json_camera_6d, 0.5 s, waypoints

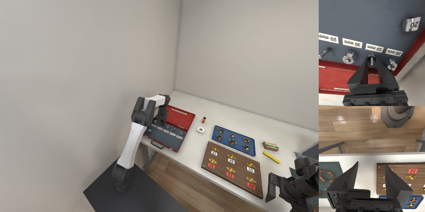R 507 433 475, 2 77 64, -79 -38 48, 75. L 18 151 904, 2 68 73, -98 -11 14, 24. Camera 713, 0 -77 -64
{"right": {"position": [0.507, 0.433, 0.475], "rotation": [-0.608, 0.518, -0.602, -0.794, -0.378, 0.476], "gripper": 0.075}, "left": {"position": [0.018, 0.151, 0.904], "rotation": [-0.178, 0.722, -0.669, -0.984, -0.115, 0.137], "gripper": 0.024}}

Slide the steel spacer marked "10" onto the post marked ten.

{"right": {"position": [0.507, 0.433, 0.475], "rotation": [-0.608, 0.518, -0.602, -0.794, -0.378, 0.476], "gripper": 0.075}, "left": {"position": [0.018, 0.151, 0.904], "rotation": [-0.170, 0.725, -0.667, -0.985, -0.109, 0.132], "gripper": 0.042}}
